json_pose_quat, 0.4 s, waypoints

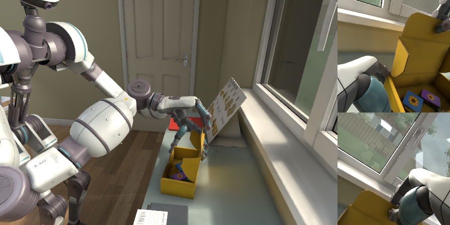R 806 -43 1023, 60 -1 -80, 80 -1 60, 0, tips 22 49 152, 31 67 155, 6 69 154. L 745 59 844, -2 -71 -70, -100 4 -1, 118, tips 21 14 151, 30 -129 154, 6 -121 156. Base. Camera 858 -682 1346, -24 89 -39, 96 27 1
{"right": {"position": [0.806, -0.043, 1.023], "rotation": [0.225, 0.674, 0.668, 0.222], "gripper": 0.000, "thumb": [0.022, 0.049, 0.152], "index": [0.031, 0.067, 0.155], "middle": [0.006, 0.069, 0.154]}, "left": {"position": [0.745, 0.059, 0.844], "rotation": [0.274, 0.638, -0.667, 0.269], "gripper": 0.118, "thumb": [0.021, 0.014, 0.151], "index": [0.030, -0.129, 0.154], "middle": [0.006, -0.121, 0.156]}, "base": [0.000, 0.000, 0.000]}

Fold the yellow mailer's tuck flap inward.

{"right": {"position": [0.785, -0.043, 0.996], "rotation": [0.308, 0.640, 0.636, 0.303], "thumb": [0.022, 0.058, 0.149], "index": [0.030, 0.060, 0.153], "middle": [0.006, 0.065, 0.153]}, "left": {"position": [0.745, 0.059, 0.840], "rotation": [0.278, 0.638, -0.667, 0.266], "gripper": 0.103, "thumb": [0.020, -0.009, 0.155], "index": [0.029, -0.112, 0.158], "middle": [0.006, -0.114, 0.156]}}
